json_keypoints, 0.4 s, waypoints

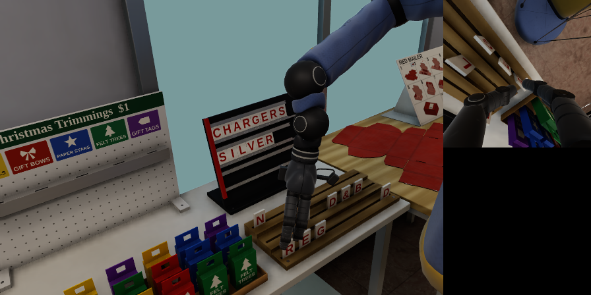R 498 -52 70, 3 24 -97, -63 76 17, 30, tips 0 -12 177, 15 19 178, -15 62 178. Camera 78 490 627, 69 -58 -43, -67 -74 -9
{"arm": {"points": [493.9, -80.6, 186.5, 513.6, -70.7, 65.9, 481.8, -32.7, 74.3], "thumb": [0.0, -12.0, 176.7], "index": [15.2, 18.9, 178.0], "middle": [-15.2, 62.4, 178.3]}}

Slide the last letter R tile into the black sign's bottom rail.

{"arm": {"points": [491.8, -78.9, 156.4, 512.2, -69.4, 36.0, 481.2, -31.7, 43.9], "thumb": [0.0, -11.6, 176.7], "index": [15.2, 19.5, 178.0], "middle": [-15.2, 62.1, 178.4]}}
